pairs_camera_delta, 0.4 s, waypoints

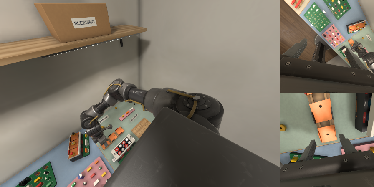R -275 356 698, 0 72 69, 73 47 -49, 67. L -470 237 111, 0 72 69, 14 -69 71, 110. Base. Head -52 44. Camera 806, 0 -72 -69

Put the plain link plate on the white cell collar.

R: position x=+0 y=+26 z=+24 rotation rx=+0.0 ry=+0.4 rz=+0.3 | L: position x=+0 y=+0 z=+0 | base forward=+0 left=+0 turn_left=+0.0
